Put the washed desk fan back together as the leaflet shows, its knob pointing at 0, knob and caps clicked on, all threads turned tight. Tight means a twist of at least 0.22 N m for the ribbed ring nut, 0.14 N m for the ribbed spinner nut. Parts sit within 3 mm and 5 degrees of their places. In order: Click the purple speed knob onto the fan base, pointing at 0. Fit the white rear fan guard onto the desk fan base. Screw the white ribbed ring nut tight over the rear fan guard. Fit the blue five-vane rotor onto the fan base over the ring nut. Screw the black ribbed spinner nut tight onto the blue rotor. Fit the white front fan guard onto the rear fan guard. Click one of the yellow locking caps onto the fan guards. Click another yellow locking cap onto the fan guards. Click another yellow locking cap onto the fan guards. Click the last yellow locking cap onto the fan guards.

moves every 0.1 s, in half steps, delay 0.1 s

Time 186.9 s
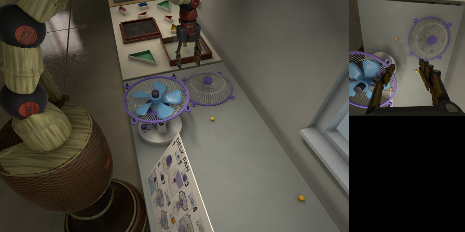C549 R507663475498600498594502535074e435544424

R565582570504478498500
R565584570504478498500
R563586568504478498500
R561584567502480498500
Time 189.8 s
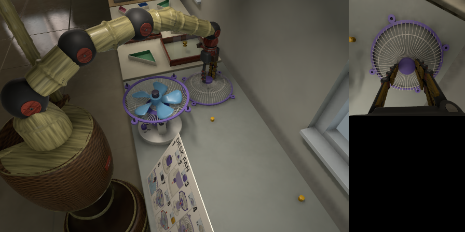C549 R536712506499600499577501564051e459598447

R487382487
R484380481
R482380480
R482380480
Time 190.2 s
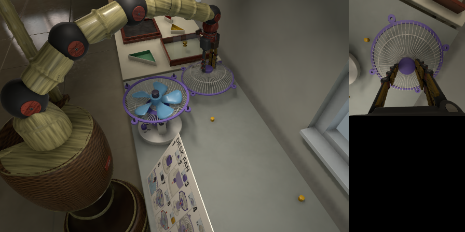C549 R534690504500600500577500564051e455582444

R480380480
R480380478
R476382476
R471388469500498502500
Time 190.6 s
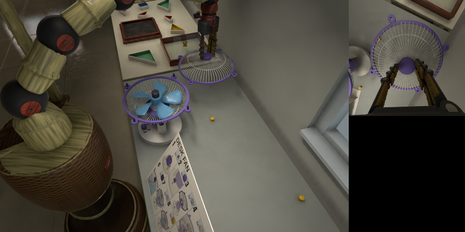C549 R531667501500600500577500564051e450566439

R455408452
R440430435
R424456421498498500500
R420470415
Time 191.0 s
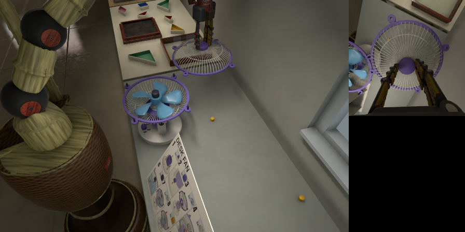C549 R523649492500600500576500565051e441550431

R419482413498498502500
R421484413498498502500
R421488413
R419490413498498502500
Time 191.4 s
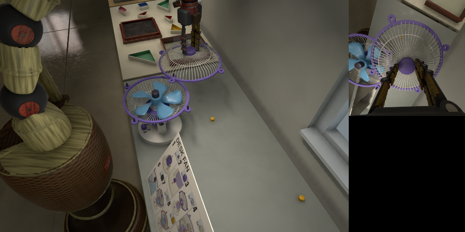C549 R509645478500600500575500566051e427535418

R418492413498498502500
R419492413
R422492415498498500500
R426492421
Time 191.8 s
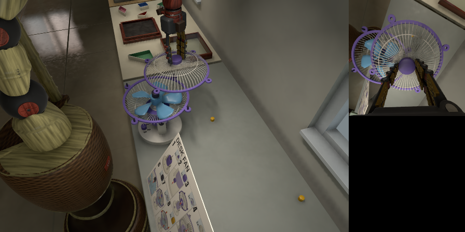C549 R491644458500600500574500567051e413525406

R440494435498498502500
R457494454498498502500
R480496476
hold
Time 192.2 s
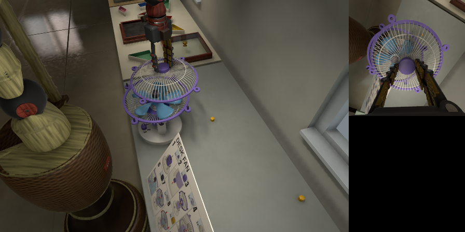C549 R479643445500600499573500568051e402520398

hold
hold
hold
R496494496
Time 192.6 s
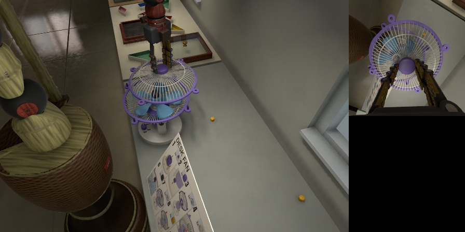C549 R478644445499600499573502568051e402520397

hold
R496494496
hold
hold
hold
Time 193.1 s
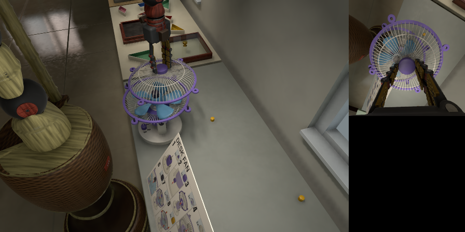C549 R478643444499600499573501568051e401520397

R487502485
R477510472
R466518459
R462522455
R466528461
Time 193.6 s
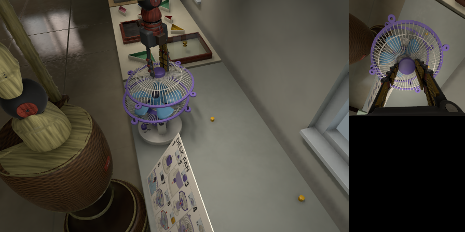C549 R475645441499600499573501568051e398519395

R477530474500500500500
R489528487
R498522496
R498516498
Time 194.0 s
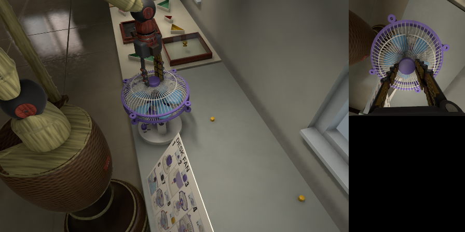C549 R470652435500600499573501568051e397520393

R498510498
R496502496
hold
hold
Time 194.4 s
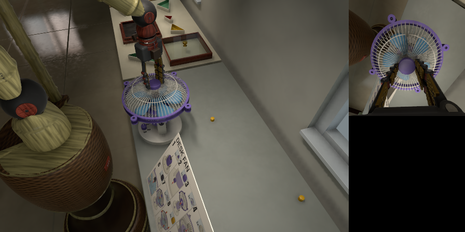C549 R470655435499600499573501568051e398520394

hold
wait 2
R498498498
R498498500
hold
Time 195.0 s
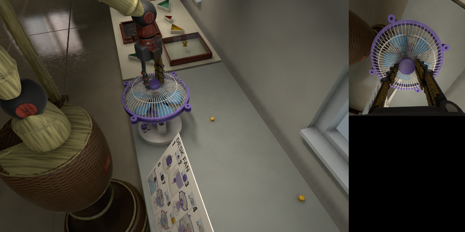C549 R470655435499600499573501568051e398520394

hold
hold
R498502496
R498508496
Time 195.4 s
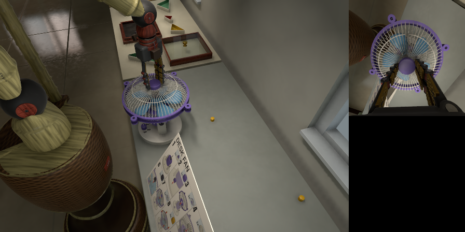C549 R470655435499600499573501568051e399521394

R498514498
R500512500
R498506498
hold
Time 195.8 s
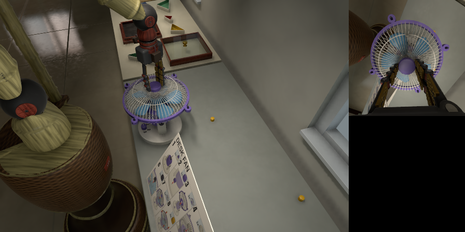C549 R470659435499600499573501568051e400521395

hold
hold
R498498498500500500514
hold
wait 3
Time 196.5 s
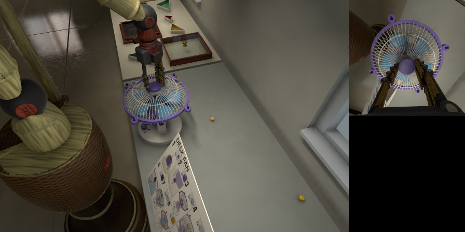C549 R470659435500600499573501568051e400521395

hold
hold
hold
R498494498
R498476502
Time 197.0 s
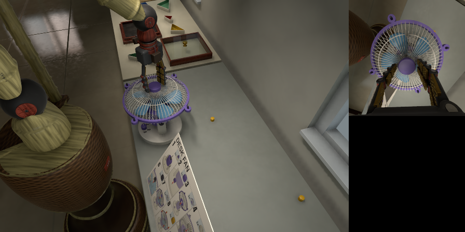C549 R470659435499600499573501568065e401521395

R501458510
R505450534
R510460561500498500475
R517476597
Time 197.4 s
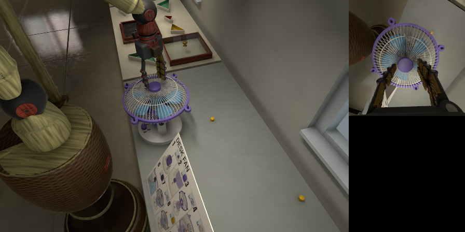C549 R470654436500600499573501568065e398520395

R521494621
R524510630502498500500
R524522628
R521536621504498500500
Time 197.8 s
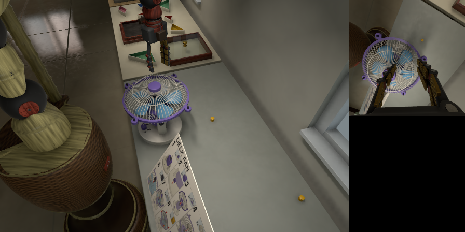C549 R474651457499600498572502569065e407524406

R518552611
R514582587
R510606563504498500500
R506624540
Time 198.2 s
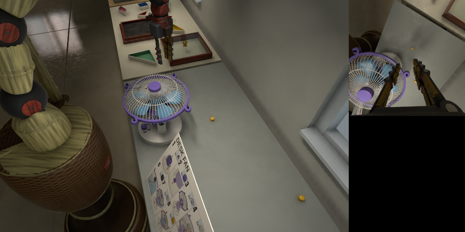C549 R480662483499600498572502570040e417534422

R505628530
R504632522
R502632516
R501628510
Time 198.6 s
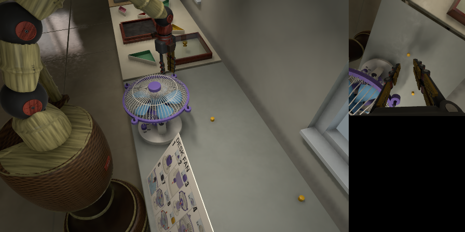C549 R481688490498600498571502571040e427548435

R498618502
R498592496
R498562496
R498530496
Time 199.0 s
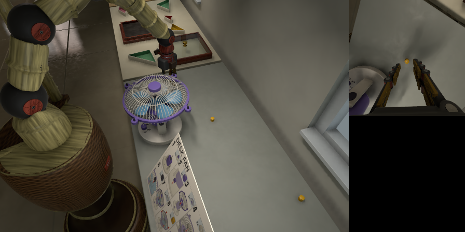C549 R482712492498600499571502571040e434563443

R498510496
hold
hold
hold
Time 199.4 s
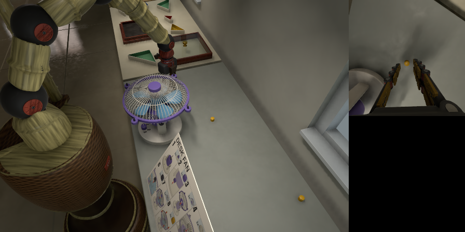C549 R482716492499600499571501571040e435565444

R501516494
R503536492500500500467
R501550492
R502544496
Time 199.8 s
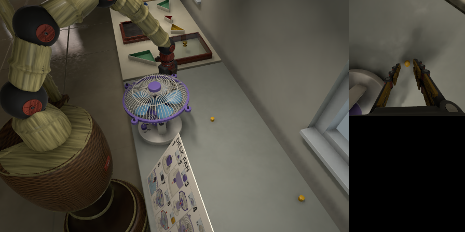C549 R482721491499600499571501571040e436568444

R498526496
hold
hold
hold
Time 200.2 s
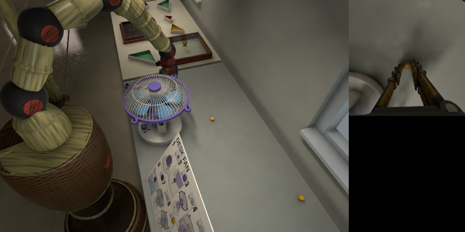C549 R482726491499600499571501571022e438572446

R498498498
hold
hold
hold
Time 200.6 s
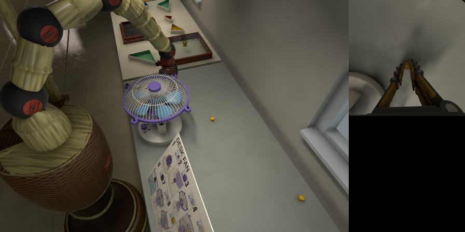C549 R482726491499600499571501571017e438572446

hold
R498478498
R498454498
R500416500
R498392496
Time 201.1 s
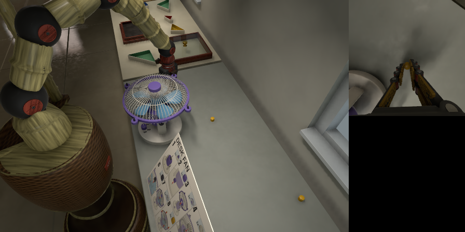C549 R482721491499600500571501571017e437569445

R496372496
R491366493498498500500
R485364487498494500500
R474366480498490500500
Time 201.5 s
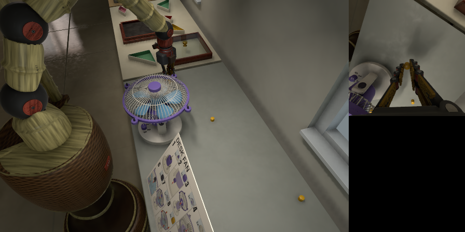C549 R482696490500600500570500571017e430554438

R468370475498488502500
R461370472498486502500
R452378462498482502500
R441390453498478502500
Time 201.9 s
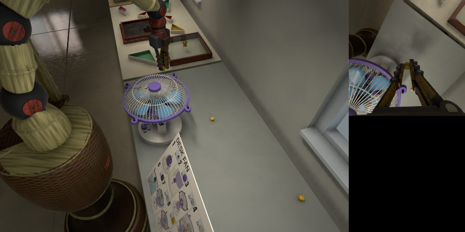C549 R475671485500600500564500577017e419538427

R424414439498472502500
R409440428498464502500
R396468419498460502500
R394482418498460502500
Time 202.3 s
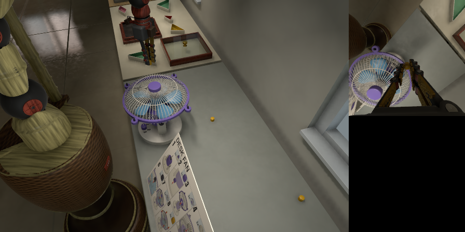C549 R462657475500600500549500587017e404526412

R398492419496462502500
R407494426496464502500
R428496442498472502500
R450496461498480502500
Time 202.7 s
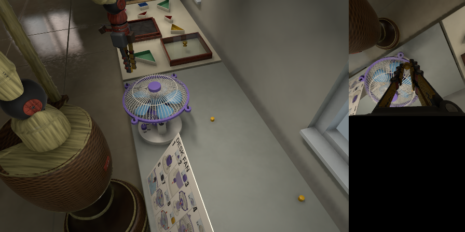C549 R440654458500600499522501597017e389519397

R474496478498490502500
hold
hold
hold
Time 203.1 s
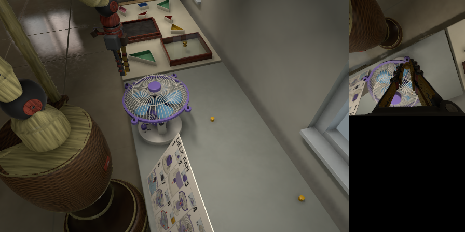C549 R436654455499600499516501599017e385518393

hold
R496518496
R498542496
R498558498
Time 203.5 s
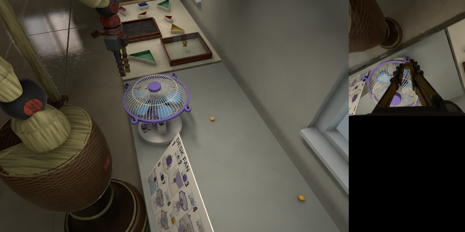C549 R436657454499600499516502599017e385519393

R500552500
R498532498
hold
hold
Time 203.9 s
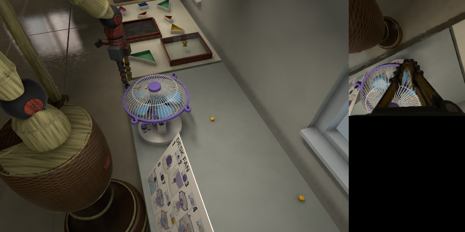C549 R436666455499600498516502599017e390521399

hold
hold
R500502500
R500506500
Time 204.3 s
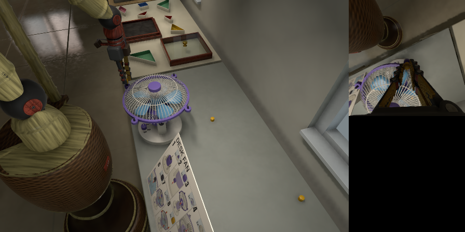C549 R436666454499600499516501599017e390521399

R498508498
R498506498
hold
hold
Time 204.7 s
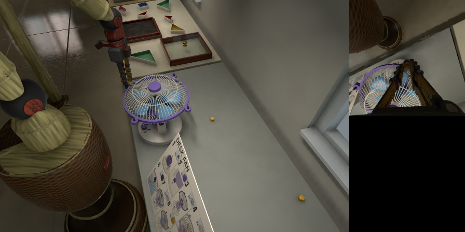C549 R436668454499600499516502599017e391522400

hold
R498506498
R498514498
R498520498
R500516498
